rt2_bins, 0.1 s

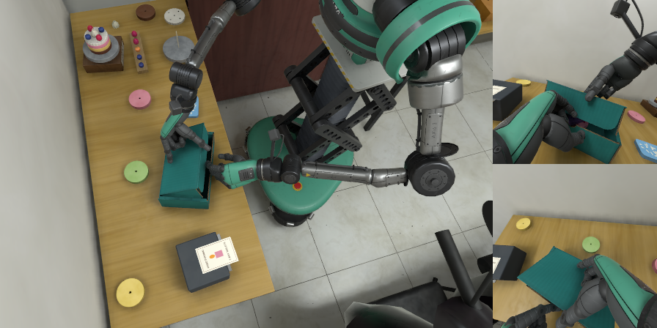R 551 126 922, -26 59 -76, 87 -20 -45, 73, tips 15 -13 123, 16 107 123, 6 44 74, -10 40 66, -22 40 59. L 482 156 891, 36 -73 -58, -93 -27 -23, 16, tips 15 -25 124, 14 -70 126, 7 -43 74, -10 -40 66, -21 -39 59. Base. Camera 602 552 1792, -20 -36 -91, -93 36 6

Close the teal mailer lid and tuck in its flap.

0 126 129 126 126 122 128 67 128 128 128 128 128 128 128 128 128 128 128 128 128 128 128 123 132 128 129 127 128 209 128 128 128 128 128 128 128 128 128 128 128 128 128 128 128 128 128 128
